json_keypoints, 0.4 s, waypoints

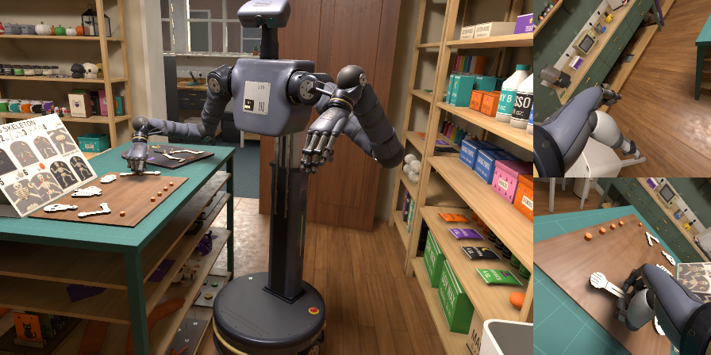R 362 -408 882, 0 0 -100, 72 70 0, 4, tips 17 33 106, 18 59 108, 7 44 68, -10 40 61, -21 40 55. L 409 460 1126, 0 0 -100, -100 0 0, 96, tips 15 12 123, 21 -106 124, 4 -106 125, -13 -107 122, -28 -104 102. Base. Camera 1185 927 1382, -74 -60 -32, -64 77 3
{"right": {"points": [361.5, -407.9, 1002.3, 353.3, -416.0, 882.3, 370.4, -399.4, 882.3], "thumb": [17.5, 32.7, 106.3], "index": [18.1, 59.5, 108.1], "middle": [6.7, 43.6, 68.3], "ring": [-10.0, 40.4, 60.9], "little": [-20.9, 39.8, 55.4]}, "left": {"points": [409.2, 459.6, 1245.5, 351.1, 459.5, 1125.6, 467.1, 459.5, 1125.5], "thumb": [15.0, 12.0, 123.1], "index": [21.1, -105.7, 124.2], "middle": [4.0, -106.2, 125.3], "ring": [-12.6, -106.9, 121.5], "little": [-28.2, -104.4, 102.2]}, "base": [0.0, 0.0, 0.000]}

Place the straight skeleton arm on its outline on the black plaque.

{"right": {"points": [294.2, -461.1, 1039.4, 286.6, -467.5, 919.4, 301.1, -453.8, 919.4], "thumb": [18.3, 38.6, 103.4], "index": [19.2, 51.6, 104.3], "middle": [6.7, 43.6, 64.4], "ring": [-10.0, 41.3, 57.0], "little": [-21.3, 40.8, 52.6]}, "left": {"points": [408.8, 459.9, 1245.6, 350.8, 459.8, 1125.6, 466.8, 459.8, 1125.6]}}
